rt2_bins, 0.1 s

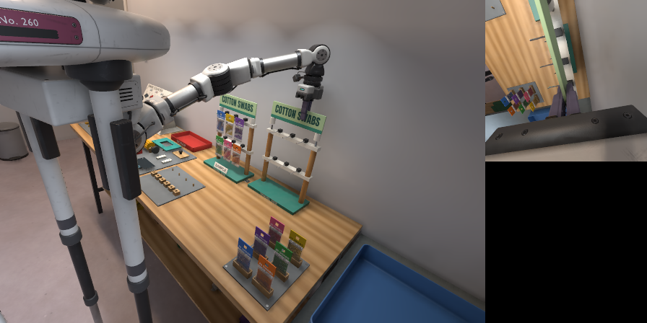R 756 -388 1169, -1 0 -100, 95 -32 -1, 4. Base. Camera -168 -572 1404, 81 37 -45, 46 -88 10

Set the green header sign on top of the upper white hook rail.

0 128 128 128 128 128 128 255 128 128 128
